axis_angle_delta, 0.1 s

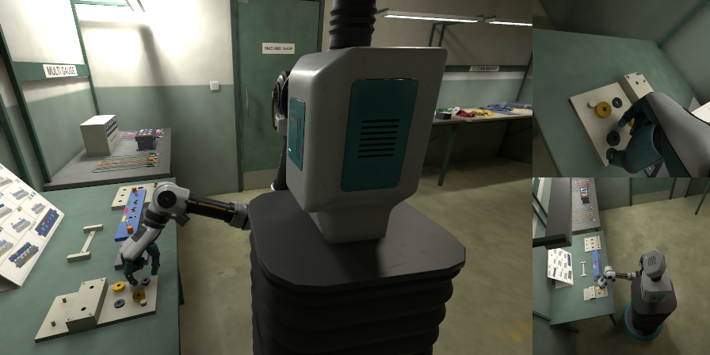R 419 -192 43, 0 0 -100, 79 61 0, 22, tips 15 21 125, 15 72 125, 7 44 74, -10 40 66, -21 39 59. Base. Camera 198 423 555, -16 -91 -38, -98 18 0

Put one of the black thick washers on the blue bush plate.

position: 0.0 0.0 -1.0; rotation: -0.17 -0.97 -0.18 0.1; gripper: 2.2; thumb: 0.0 0.0 0.0; index: 0.0 0.0 0.0; middle: 0.0 0.0 0.0; ring: 0.0 0.0 0.0; little: 0.0 0.0 0.0
base: 0.0 0.0 0.0
